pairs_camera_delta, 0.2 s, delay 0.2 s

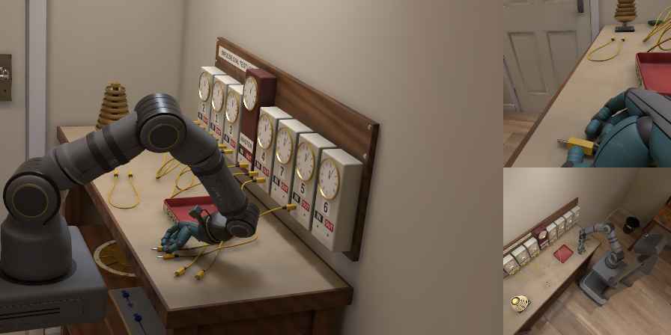R -197 180 1727, -78 63 3, -24 -34 91, 11, tips 18 23 90, 14 56 92, 5 37 62. Base. Camera 760, 9 -94 -33

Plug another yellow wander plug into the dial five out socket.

position x=-3 y=+9 z=+2 rotation rx=+0.2 ry=+0.1 rz=+0.1 grip=-4 thumb thumb_x=-5 thumb_y=+0 thumb_z=+1 index index_x=+1 index_y=-7 index_z=+0 middle middle_x=+0 middle_y=+0 middle_z=+0 | base forward=+0 left=+0 turn_left=+0.0
